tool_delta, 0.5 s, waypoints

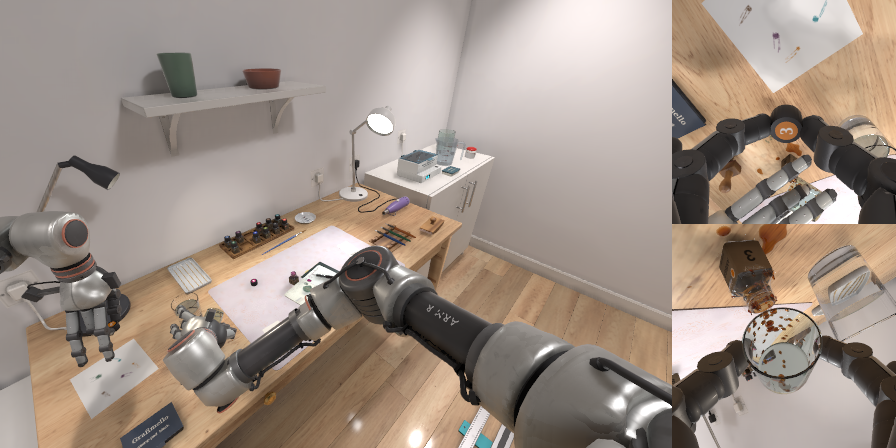R -315 598 479, -30 58 76, -92 -38 -7, 40, tips 0 -30 145, 23 78 145, 0 27 146, -23 77 145. L -481 510 409, 0 100 0, -23 0 97, 15, tips 0 19 144, 23 -78 145, 0 -14 145, -23 -78 145. Base. Camera 1424, 0 53 85, 100 0 0

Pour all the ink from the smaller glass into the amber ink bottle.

R501501499496495495485t500513496i500500500m500480494r500500500 L500500500500500500485t500481493i500500500m500530484r500500500 B500500500
